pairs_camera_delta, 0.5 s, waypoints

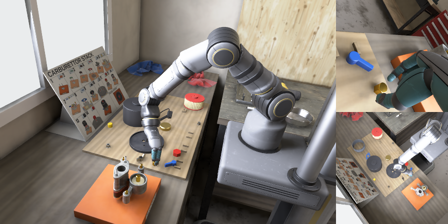R -46 166 859, -9 87 49, 21 50 -84, 16, tips 13 19 105, 13 59 105, 5 37 63. Base. Camera 1430, 9 -87 -49

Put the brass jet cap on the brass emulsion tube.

position x=-1 y=+11 z=+6 rotation rx=+0.0 ry=-0.1 rz=+0.1 thumb thumb_x=+0 thumb_y=+0 thumb_z=+0 index index_x=+0 index_y=+0 index_z=+0 middle middle_x=+0 middle_y=+1 middle_z=+0 | base forward=+0 left=+0 turn_left=+0.0
